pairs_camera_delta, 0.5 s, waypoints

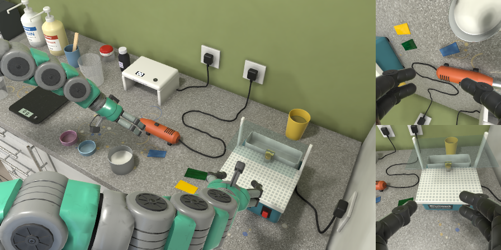R 120 139 823, 33 -10 94, 89 36 -27, 59, tips 0 -39 145, 12 37 146, -12 37 146. L -170 12 1075, 58 51 64, -64 -19 74, 59, tips 0 39 138, 12 -38 139, -12 -38 139. Camera 939, 0 -69 -73

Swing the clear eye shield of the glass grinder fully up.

R: position x=+4 y=-21 z=+23 rotation rx=-4.9 ry=+2.6 rz=+3.0 grip=+1 thumb thumb_x=+0 thumb_y=-1 thumb_z=+0 index index_x=+0 index_y=+0 index_z=+0 middle middle_x=+0 middle_y=+0 middle_z=+0 | L: position x=+11 y=+38 z=+28 rotation rx=+21.0 ry=+5.8 rz=+24.2 thumb thumb_x=+0 thumb_y=+0 thumb_z=+0 index index_x=+0 index_y=+0 index_z=+0 middle middle_x=+0 middle_y=+0 middle_z=+0
